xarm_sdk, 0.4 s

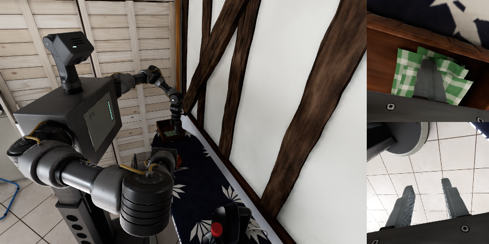R 363 -199 1061, -21 -4 -98, 93 -33 -19, 40. L 387 549 940, 0 0 -100, 45 -89 0, 0. Base. Camera 504 -624 1760, -5 85 -53, 100 6 1
right.set_servo_cartesian([362.6, -198.6, 1060.7, -169.1, 6.1, 71.6])
right.set_gripper_position(310)
left.set_servo_cartesian([387.0, 548.7, 940.0, 180.0, 0.2, 27.0])
left.set_gripper_position(0)
base.move(0.0, 0.0, 0.0)

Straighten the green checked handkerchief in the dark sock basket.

right.set_servo_cartesian([362.8, -198.6, 1060.7, -169.1, 6.1, 71.6])
left.set_servo_cartesian([387.1, 549.2, 937.1, 180.0, 0.2, 26.9])
